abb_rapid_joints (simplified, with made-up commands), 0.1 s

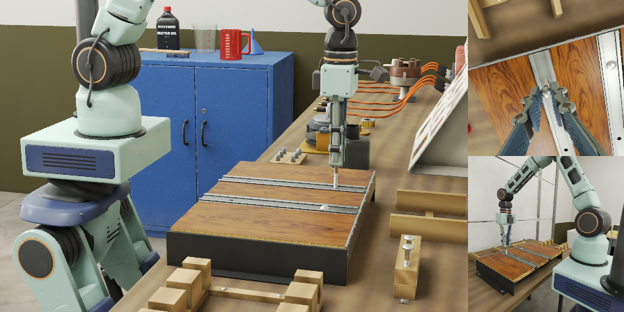R joints 9 26 19 106 -11 50 15, 497 53 140, 0 0 -100, 1 -100 0, 16. Torso joints 388. Base. Camera 712 -1355 521, -28 92 -26, 96 29 0
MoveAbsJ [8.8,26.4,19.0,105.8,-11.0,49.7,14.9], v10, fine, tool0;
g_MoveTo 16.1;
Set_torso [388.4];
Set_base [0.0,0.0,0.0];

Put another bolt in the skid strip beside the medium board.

MoveAbsJ [8.7,26.9,18.8,106.2,-11.2,48.8,15.1], v40, fine, tool0;
g_MoveTo 0.4;
